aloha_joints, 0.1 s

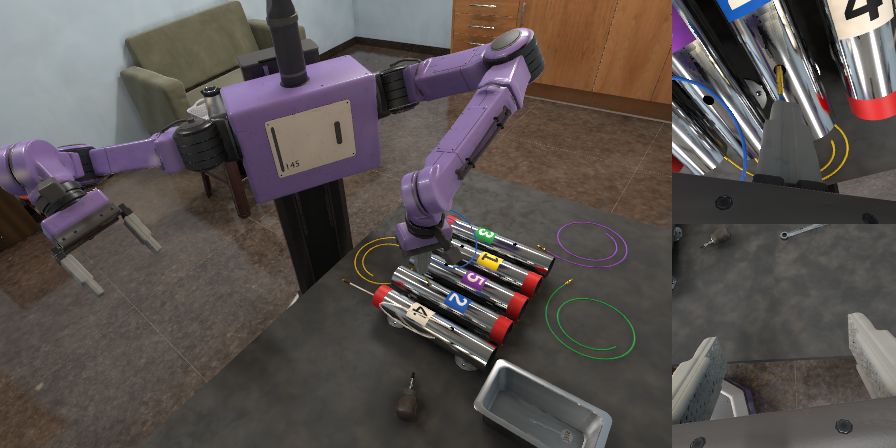R joints 100 111 109 124 93 86 -44, 410 -393 309, 58 40 -71, 57 -82 0, 94. L joints 118 32 58 107 90 87 31, 442 110 102, -12 1 -99, -11 -99 0, 0. Torso joints 695. Base. Camera 959 -167 737, -74 17 -65, 33 94 -13
[2.059, 0.564, 1.020, 1.862, 1.571, 1.522, 0.537, 0.00, 1.742, 1.936, 1.904, 2.156, 1.622, 1.502, -0.768, 1.00, 0.695, 0.000, 0.000, 0.000]

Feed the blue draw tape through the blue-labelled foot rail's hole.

[2.039, 0.556, 1.011, 1.834, 1.555, 1.495, 0.542, 0.00, 1.742, 1.935, 1.903, 2.155, 1.621, 1.501, -0.767, 1.00, 0.695, 0.000, 0.000, 0.000]
